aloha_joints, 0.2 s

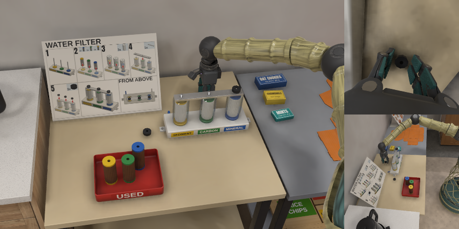R joints 115 58 41 71 112 69 -45, 804 -657 21, 0 0 -100, 75 -66 0, 46. Torso joints 563. Camera 135 426 1132, 44 -57 -70, -78 -63 2
[2.006, 1.015, 0.717, 1.246, 1.959, 1.210, -0.787, 0.41, 0.563]

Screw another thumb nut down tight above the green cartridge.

[2.006, 1.015, 0.717, 1.246, 1.960, 1.211, -0.787, 0.15, 0.563]
